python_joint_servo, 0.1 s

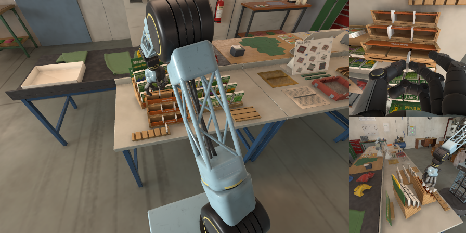R joints -15 33 -11 92 -5 44 -76, 828 47 252, 22 -14 -96, 10 99 -12, 2, tips 0 -14 177, 30 60 178, 0 11 174, -30 -25 119. Torso joints 507. Base. Camera 17 181 858, 66 -19 -73, -28 -96 0
arm.servo_j([-0.260, 0.579, -0.196, 1.598, -0.088, 0.764, -1.318])
arm.gripper.move(0.002)
arm.move_thumb(0.000, -0.014, 0.177)
arm.move_index(0.030, 0.060, 0.178)
arm.move_middle(0.000, 0.011, 0.174)
arm.move_ring(-0.030, -0.025, 0.119)
torso.move(0.507)
base.move(0.000, 0.000, 0.000)

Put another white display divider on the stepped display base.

arm.servo_j([-0.258, 0.588, -0.194, 1.604, -0.088, 0.749, -1.317])
arm.gripper.move(0.000)
arm.move_thumb(0.000, -0.010, 0.175)
arm.move_middle(0.000, 0.005, 0.172)
arm.move_ring(-0.030, -0.025, 0.120)
